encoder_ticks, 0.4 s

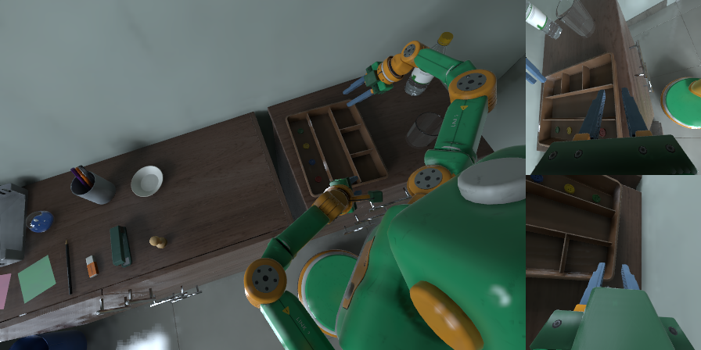R joints 47 99 -80 58 150 -54 -111, 306 -522 63, 54 13 -83, 64 -71 30, 31. L joints 85 -18 -106 91 -97 34 -35, 181 -241 66, -20 -63 -75, -61 68 -40, 31. Torso joints 778. Camera 232 66 784, 26 -29 -92, -88 -46 -10
2582,3175,1139,2711,3755,1438,789,31,3017,1849,837,3083,942,2434,1652,31,778

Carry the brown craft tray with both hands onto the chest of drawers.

2591,3253,1225,2733,3697,1338,839,31,3107,1887,929,3180,979,2493,1709,31,778
